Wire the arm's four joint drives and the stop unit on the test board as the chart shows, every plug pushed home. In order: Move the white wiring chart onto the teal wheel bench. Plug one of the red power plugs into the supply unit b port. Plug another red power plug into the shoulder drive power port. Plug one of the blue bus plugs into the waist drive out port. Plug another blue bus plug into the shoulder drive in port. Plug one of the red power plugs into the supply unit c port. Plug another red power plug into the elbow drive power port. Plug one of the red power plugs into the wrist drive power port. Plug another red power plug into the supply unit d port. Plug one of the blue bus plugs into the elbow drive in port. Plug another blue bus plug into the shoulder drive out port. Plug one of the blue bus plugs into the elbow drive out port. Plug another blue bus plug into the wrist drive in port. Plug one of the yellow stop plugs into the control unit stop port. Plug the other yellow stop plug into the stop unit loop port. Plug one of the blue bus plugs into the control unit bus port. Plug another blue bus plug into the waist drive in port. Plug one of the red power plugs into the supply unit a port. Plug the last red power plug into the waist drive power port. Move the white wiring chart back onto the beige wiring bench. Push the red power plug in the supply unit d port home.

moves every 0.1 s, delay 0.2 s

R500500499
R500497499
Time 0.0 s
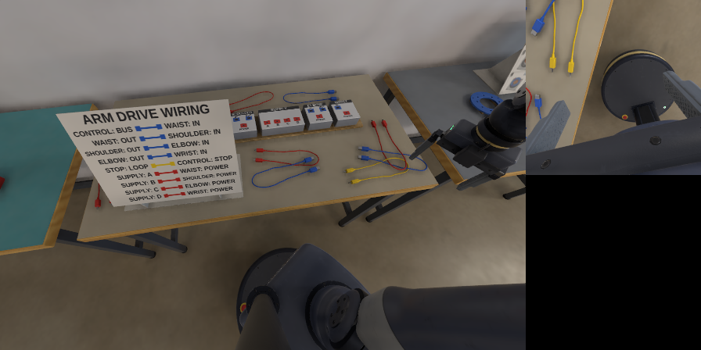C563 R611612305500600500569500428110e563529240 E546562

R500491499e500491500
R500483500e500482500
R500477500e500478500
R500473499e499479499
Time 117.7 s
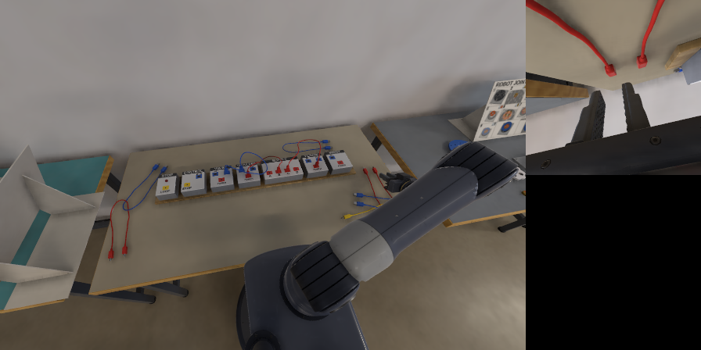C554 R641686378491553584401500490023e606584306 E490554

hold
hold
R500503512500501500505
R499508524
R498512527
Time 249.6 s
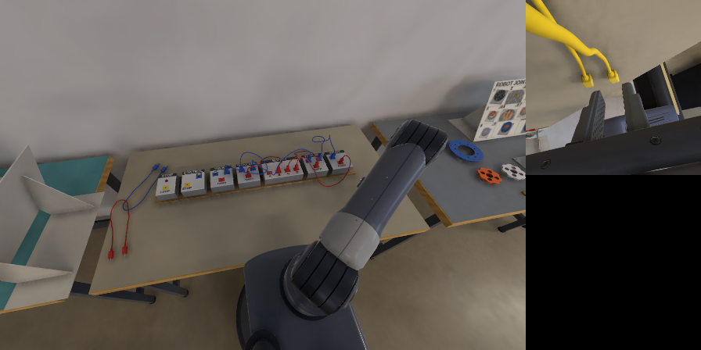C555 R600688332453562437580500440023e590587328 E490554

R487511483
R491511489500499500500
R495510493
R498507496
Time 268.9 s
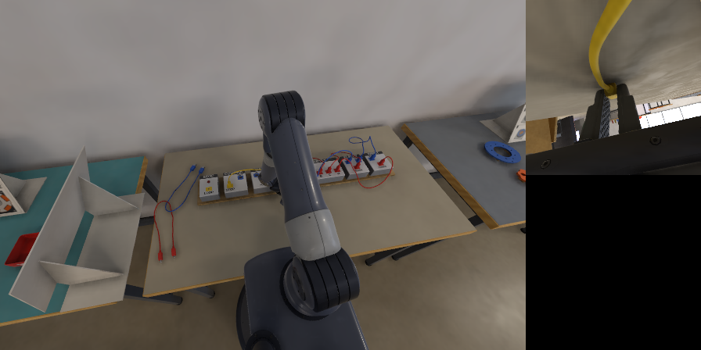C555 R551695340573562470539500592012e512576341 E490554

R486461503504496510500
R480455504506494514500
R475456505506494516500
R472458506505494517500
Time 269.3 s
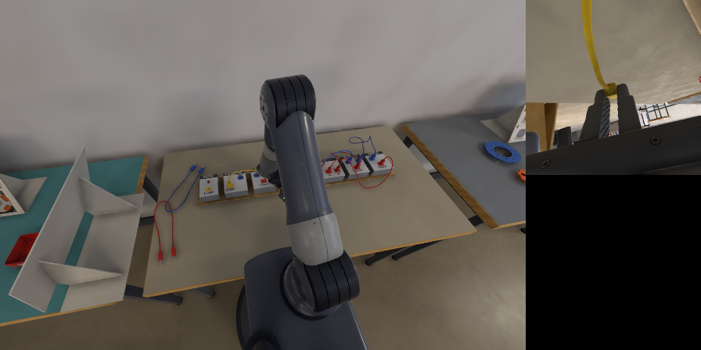C555 R546681341567570475535500594012e514563332 E490554

R470461506504494517500
R466463506504494517500
R463465506504494517500
R461469506504494517500
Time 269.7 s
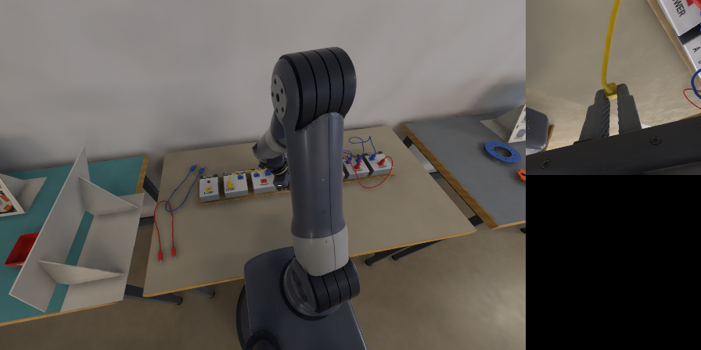C555 R533663344549586487526500597012e518543311 E490554

R458473506503494518500
R455476506502494518500
R453480506502494518500
R452484506502494518500
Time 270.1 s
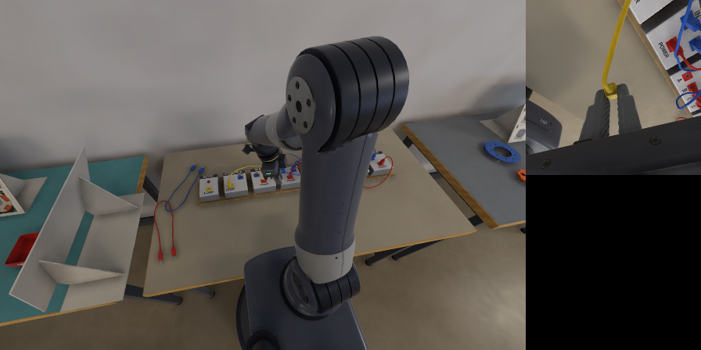C554 R515650347526596496516500599012e522535294 E490554

R451486507502493518500
R450490506501493518500
R449494506500494518500
R449498507500494518500
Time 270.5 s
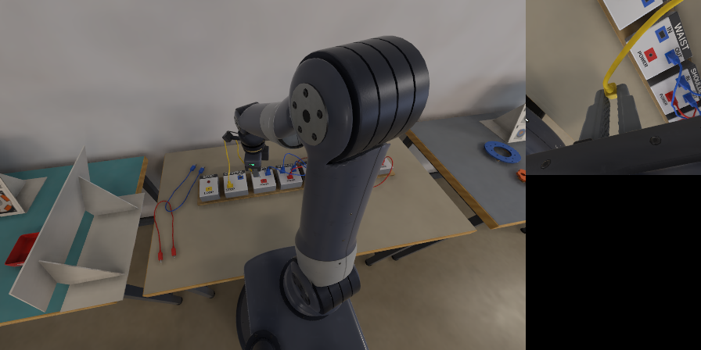C554 R494643349500600500506500600012e523533289 E490554

R449501507500494519500
R450505507499494519500
R451511508499494518500
R453519509499494518500
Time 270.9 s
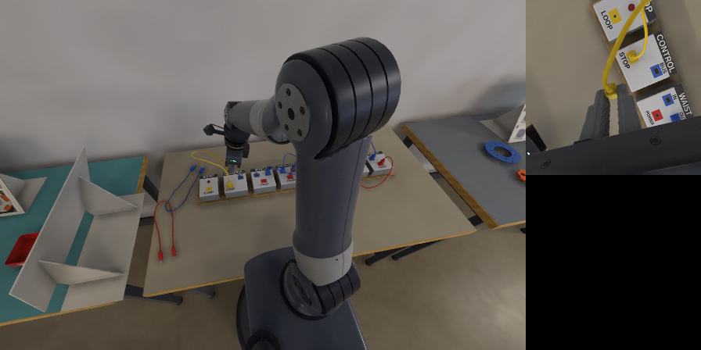C554 R471642352474596499496500600012e520535292 E490554

R457526509498494518500
R464534508497494518500
R473542506497495516500
R483544505498497511500
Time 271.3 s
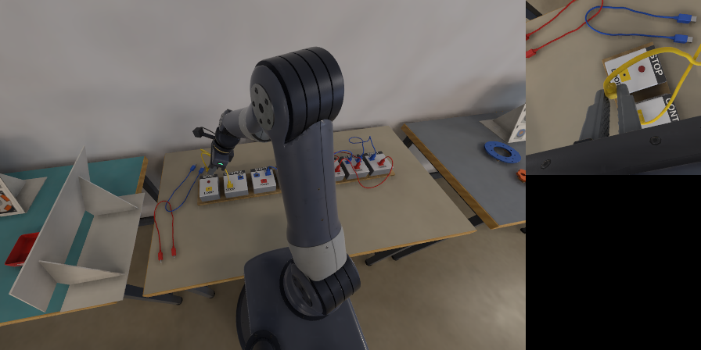C554 R451651356450586493487500599012e512541304 E490554

R491540503499498506500
R497531501
R500521499
R501512499
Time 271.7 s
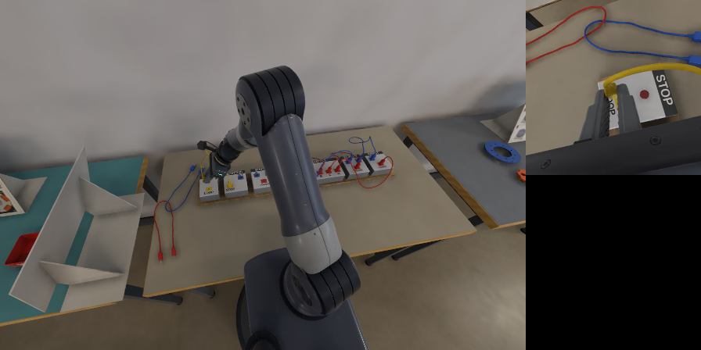C555 R444668358439578488482500598012e505553318 E490554

hold
hold
hold
hold
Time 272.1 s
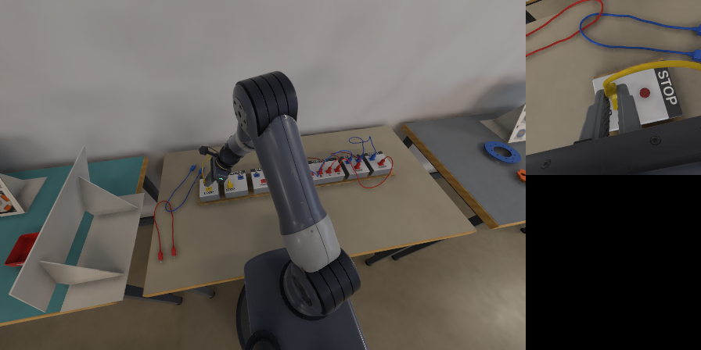C555 R444672358439578489482500598012e503557322 E490554

hold
R502506499
R503511499501500499500
R503509500
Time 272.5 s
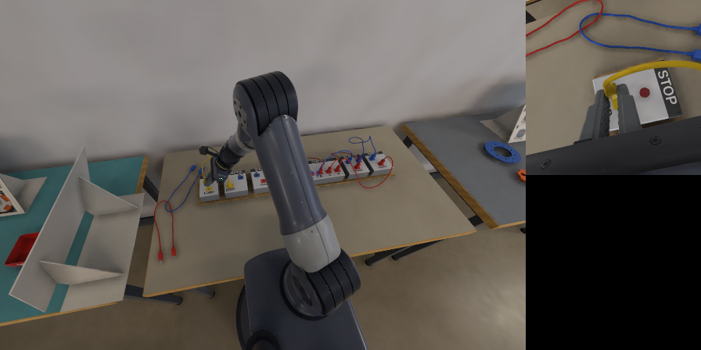C555 R444673358439579489482500598012e503557322 E490554

R501505499
R501504499
R501504499
R501504500
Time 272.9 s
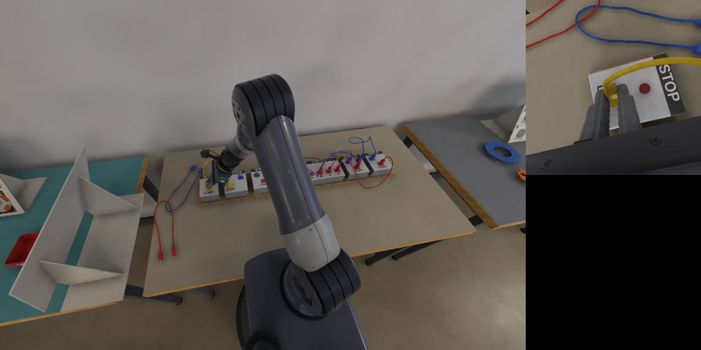C555 R445677358440579489482500598012e502559323 E490554

R501506500
hold
hold
hold
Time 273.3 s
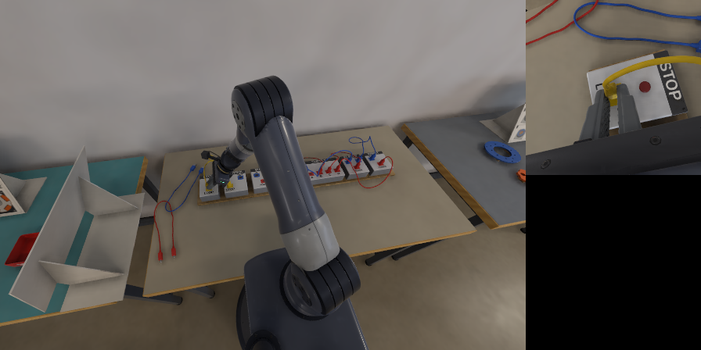C555 R445678358440579489482500598012e501560324 E490554

hold
hold
hold
R500503499
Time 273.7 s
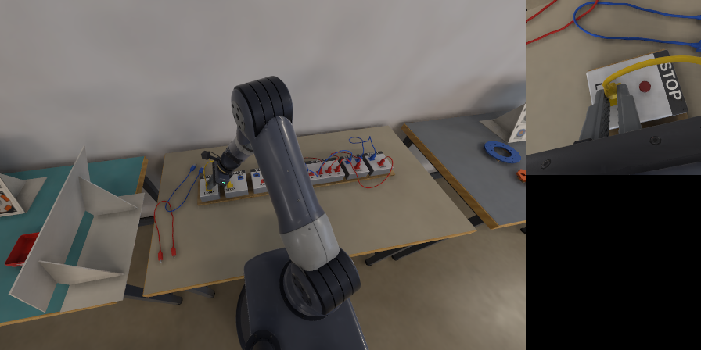C555 R445679358440579489482500598012e501561325 E490554

R500506499
R500507499
R500509500
R500510500
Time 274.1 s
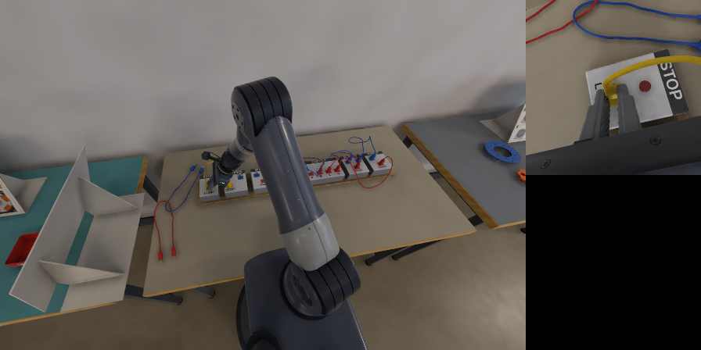C554 R445679358439579489482499598012e501561325 E490554

R500509499
hold
hold
R500507499
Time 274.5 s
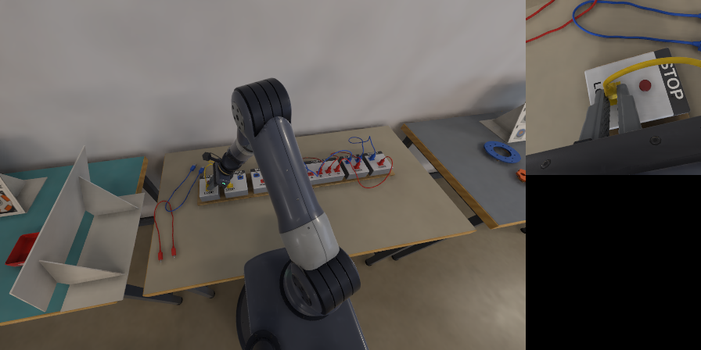C554 R445680358439578489482499598012e501562326 E490554

R500504499
R500501499
R500499499
hold
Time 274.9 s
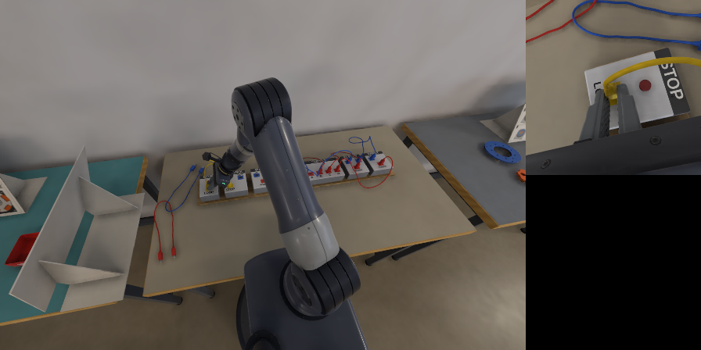C554 R445680358439579489482499598012e501562326 E490554

hold
hold
R500498500
hold
hold
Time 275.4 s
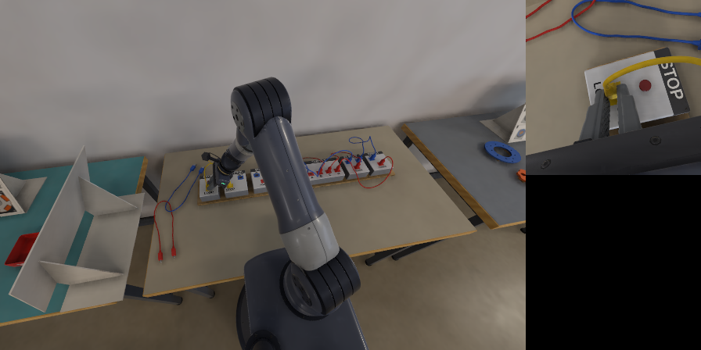C555 R445680358440579489482500598012e501561325 E490554

hold
hold
R500498499500501501514
R500498499500501501511
hold
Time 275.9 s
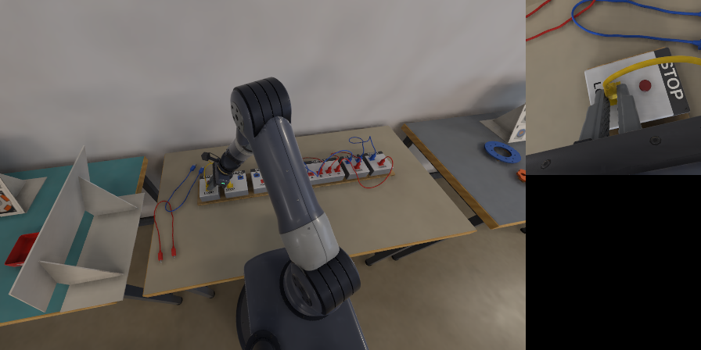C555 R445680358440579489482500598013e501561325 E490554

R501499500
R503493500
R507483501
R511470502
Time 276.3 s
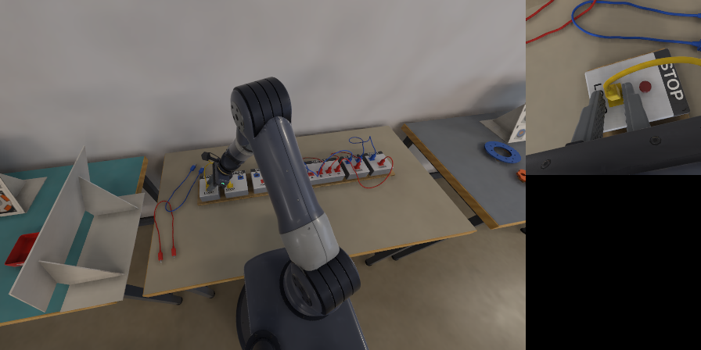C555 R445680358440579490483500598023e501561325 E490554

R515458502
R515454502500497496500
R512460503502494490500
R506469505503492486500
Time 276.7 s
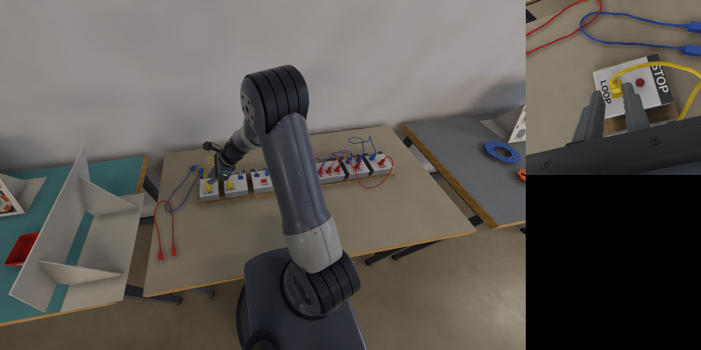C555 R450665359440579489482500598023e506553320 E490554

R500472507504492484500
R493478509505492484500
R484487511505492484500
R478495512506491484500
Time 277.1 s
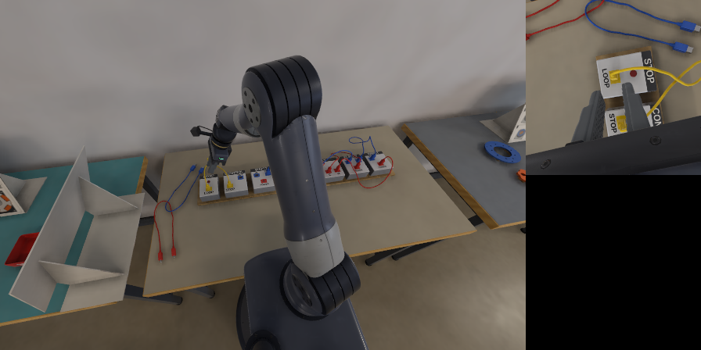C555 R451651362460591488471500596023e508547311 E490554

R476498513507491485500
R476500513507492485500
R476503513507492485500
R477507512508491485500
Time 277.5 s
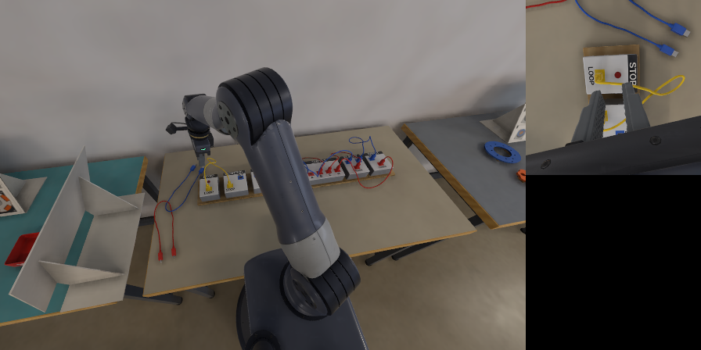C555 R442649368483598493459500591023e499551312 E490554

R478510511509491486500
R479513510509492486500
R482517510509492486500
R485520509510491487500
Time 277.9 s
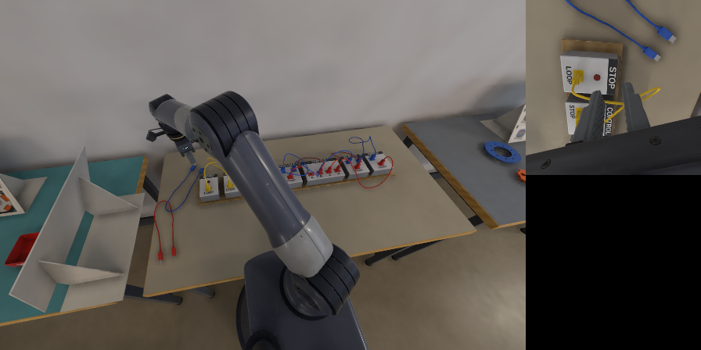C555 R431653373506600504447500585023e485562314 E490554

R487522508510491488500
R489524506511492487500
R491525506512492488500
R493526505512491488500
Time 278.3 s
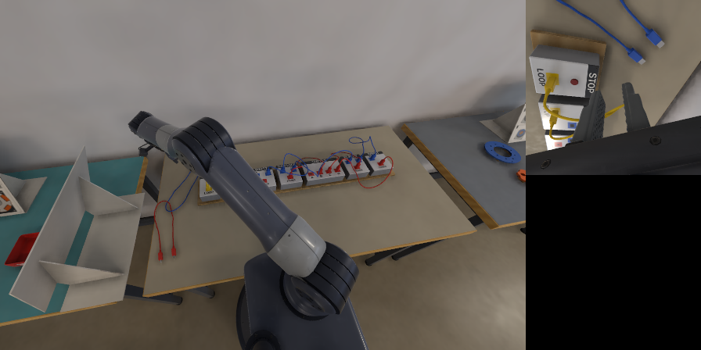C555 R424662377525595520437500578023e473576315 E490554

R495527505512491488500
R497526505512492489500
R498525506512491490500
R499524506512492491500
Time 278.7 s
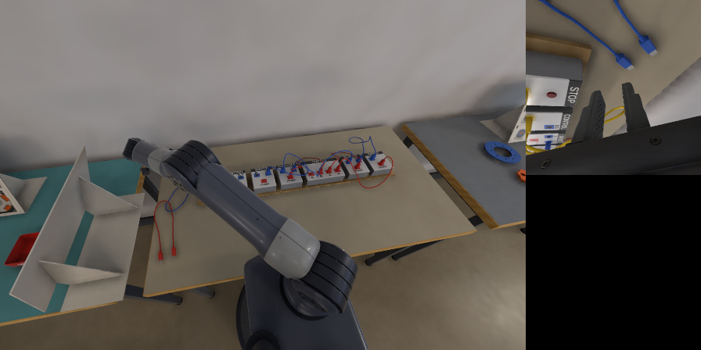C555 R421674380538583540428500569023e464590313 E490554

R501521506510494492500
R503516506506496495500
R505513506503498498500
R505508505
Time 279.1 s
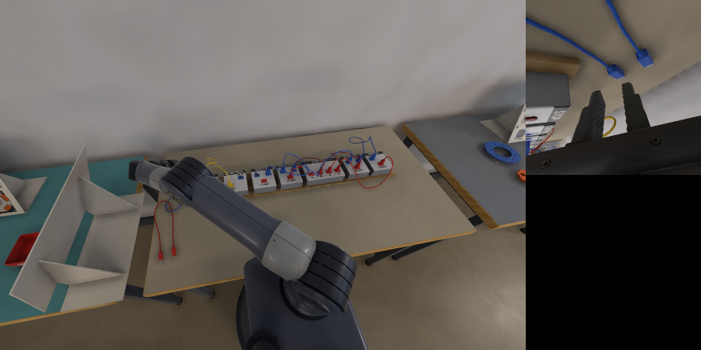C555 R421684383543571556421500561023e459601311 E490554

hold
hold
hold
hold
hold
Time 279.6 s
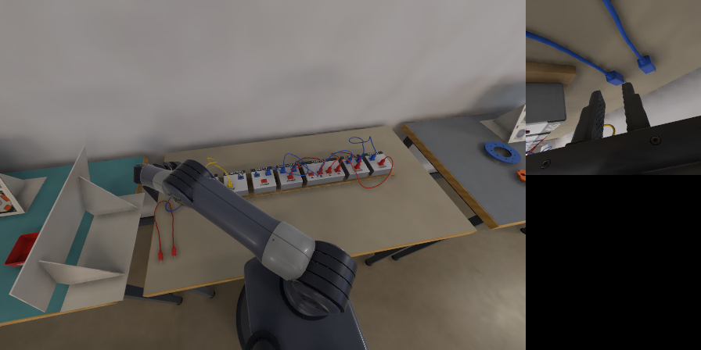C555 R422687385543569558420500560023e458604311 E490554

hold
R501498499
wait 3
R507503509500500500513
R513508517
R514511519
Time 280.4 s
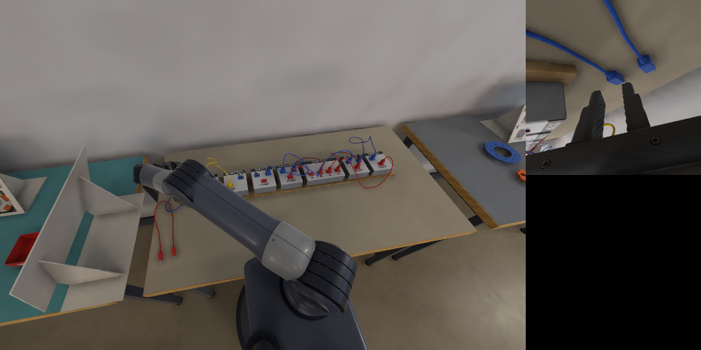C555 R422687385543569558420500560023e458604311 E490554

R510512514500499501500
R507511509
R505508504
R503506502
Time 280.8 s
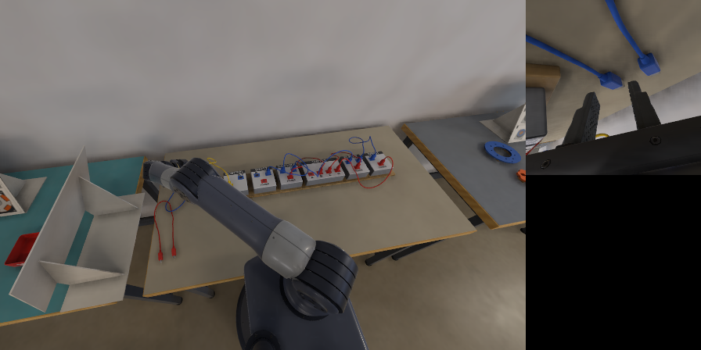C555 R426692392543570558420500560036e460607315 E490554

R502504500
hold
hold
hold
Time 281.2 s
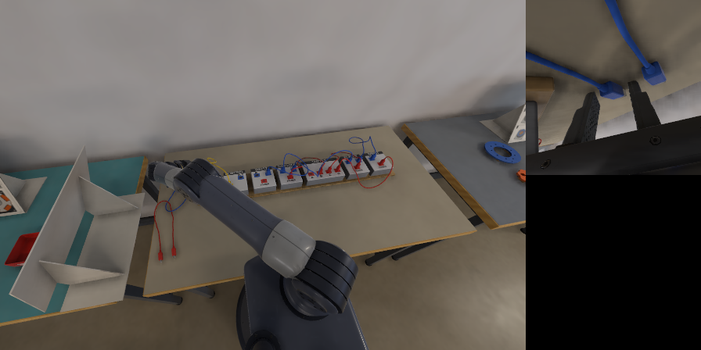C555 R428695393543570558420500560036e461609317 E490554

R501499499500500500464
hold
hold
hold
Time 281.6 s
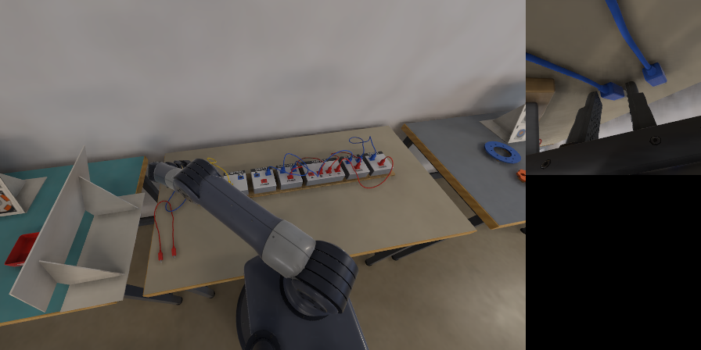C555 R428695393543570558420500560026e461609317 E490554

hold
R501498500
R500492498499501501500
R499482496498501502500
R499476493496501503500
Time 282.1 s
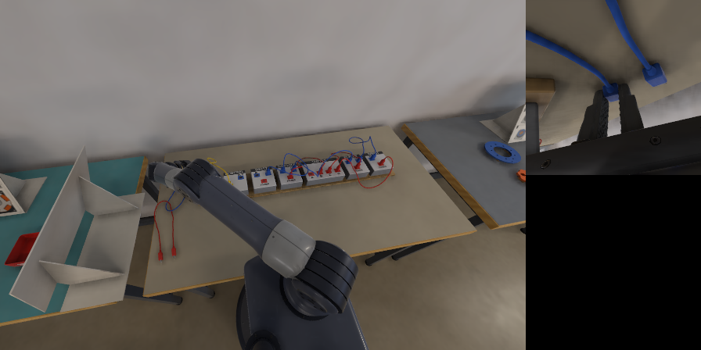C555 R428695393543570558420500559015e461610317 E490554

R498475492493501504500
R498475492492501506500
R498475491493502507500
R497469489493502508500
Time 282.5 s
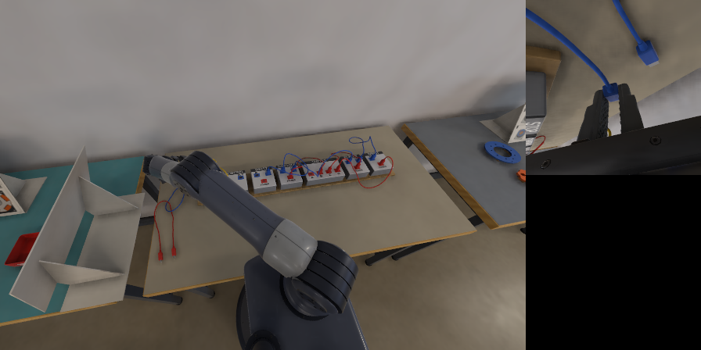C555 R427687391540575552421500561015e462601316 E490554

R495460487491502509500
R495452485490502511500
R494452483489503513500
R494453483489503514500
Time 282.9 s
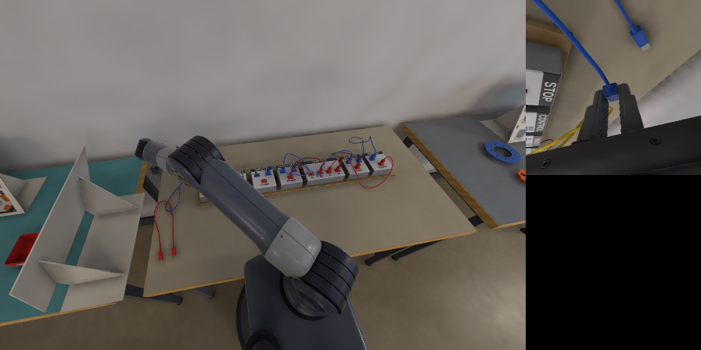C555 R425673386532585542422498563015e467587315 E490554

R495453483490503515500
R496452484491503517500
R497453484492503518500
R497454485494503518500
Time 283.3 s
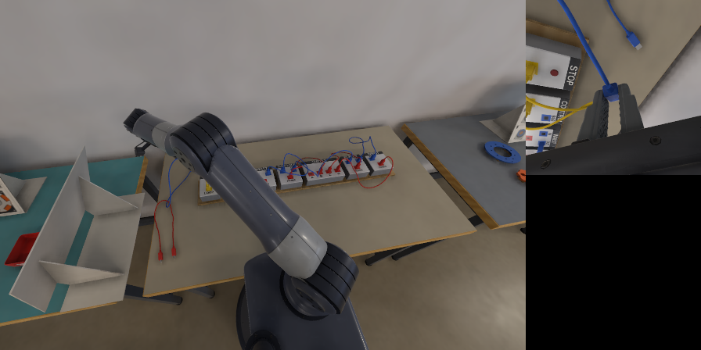C555 R422652379514595528426492566015e476570312 E490554

R497454485495503518500
R498455485497504518500
R499454486498504519500
R500456486500504518500
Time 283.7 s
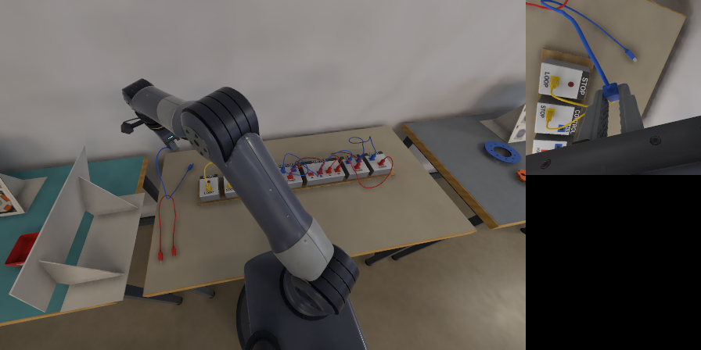C555 R420633373489598519433479571015e487555307 E490554

R500459487501505517500
R500461487501505516500
R500464488502504515500
R500466488503504515500
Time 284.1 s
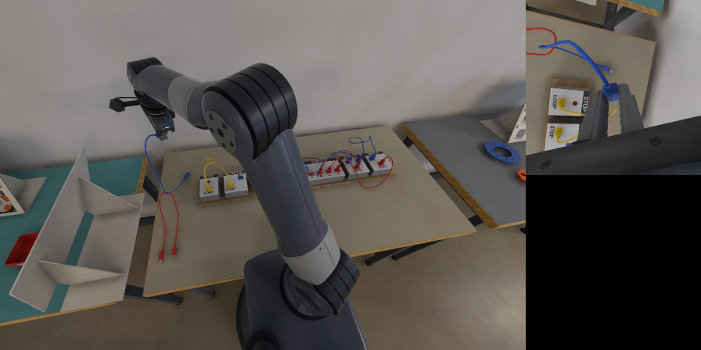C555 R419614367464591520446462575015e499543298 E490554

R500467488503505514500
R500468487504505513500
R499469487505505513500
R498469486505505512500
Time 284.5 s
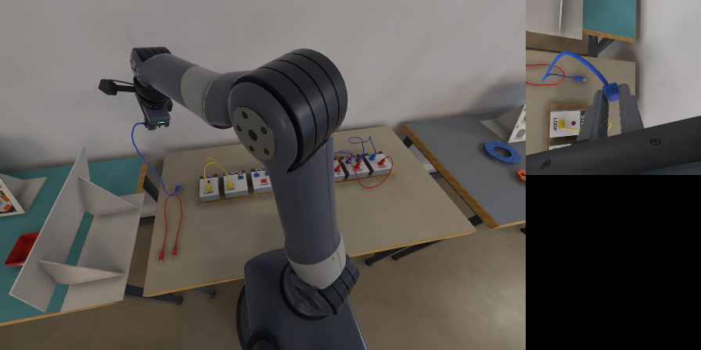C554 R418599362447580527461449577015e509536288 E490554

R496470485505505511500
R495471485506506512500
R495472485507506511500
R496473486507506510500
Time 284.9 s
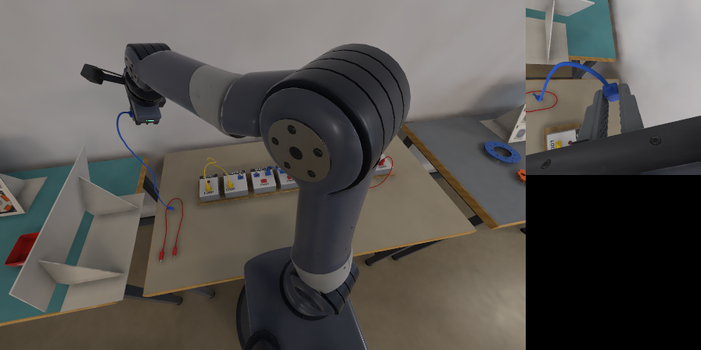C554 R416585356436567537478437575015e517532279 E490554

R496475487506506509500
R496476488506506509500
R495475488506506509500
R496477488506505509500
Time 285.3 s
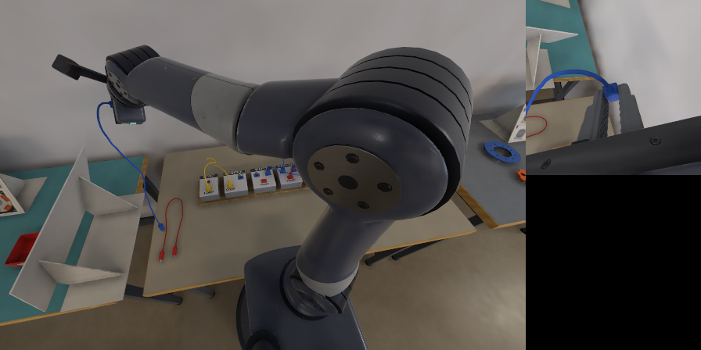C554 R414574350430552549495428569015e523530273 E490554

R497481490505504507500
R498484492504504506500
R498485493504504505500
R498488495503503504500
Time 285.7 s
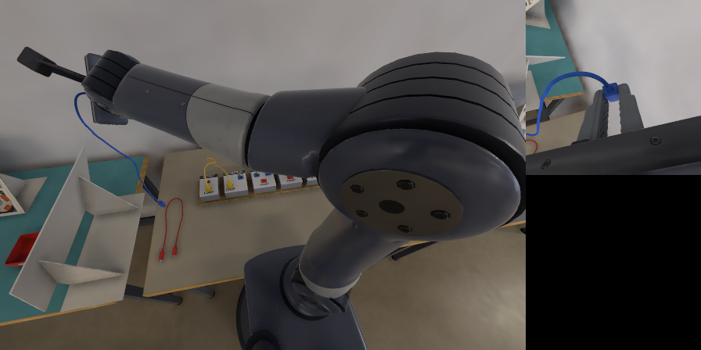C554 R412565345429539559509422562015e526530269 E490554

R499492496502502503500
R500495498501501502500
R501497499
hold
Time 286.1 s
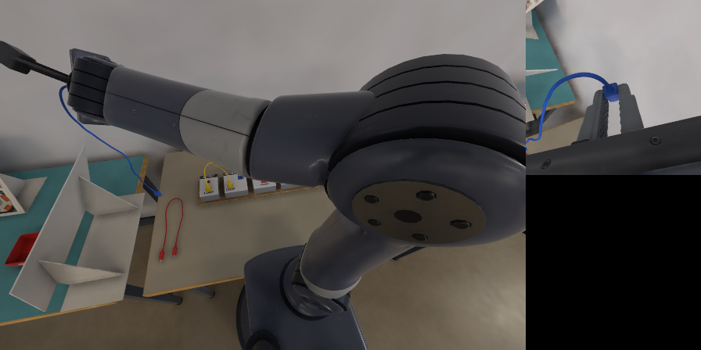C554 R410560342430532563516420558015e527530268 E490554

hold
hold
hold
R502501501
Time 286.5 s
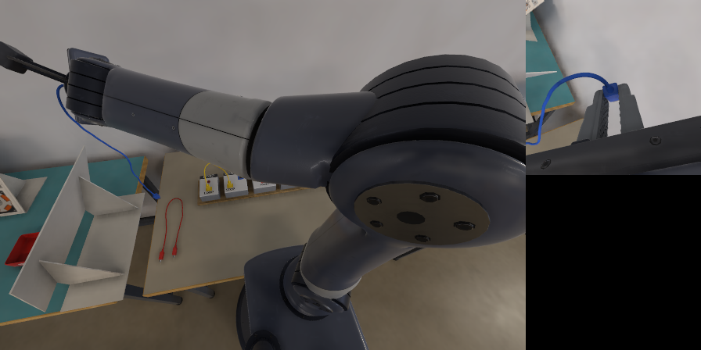C554 R410559342430531564517420558015e527529268 E490554

hold
hold
hold
hold
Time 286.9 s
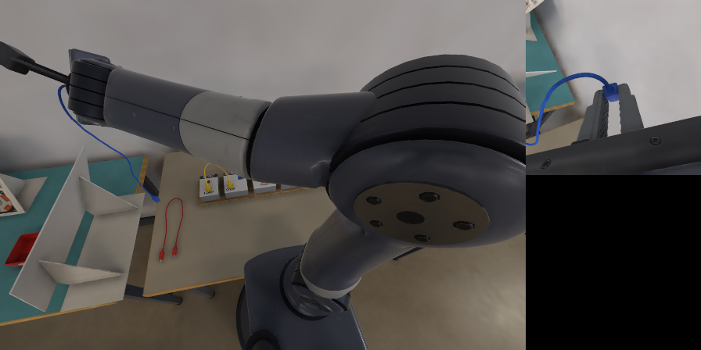C554 R410559342430531564517420558015e527529268 E490554

hold
hold
hold
hold
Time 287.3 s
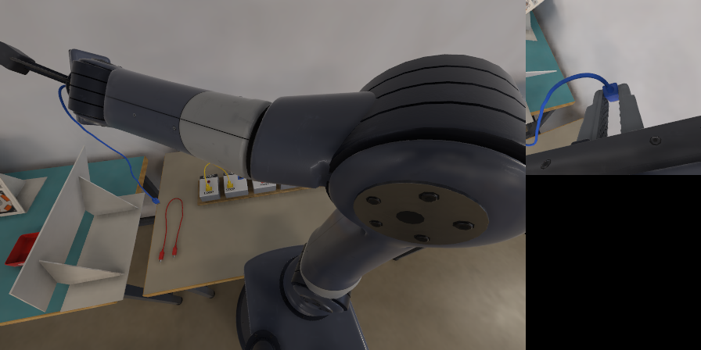C554 R410559342430531564517420558015e527529268 E490554

hold
hold
hold
hold
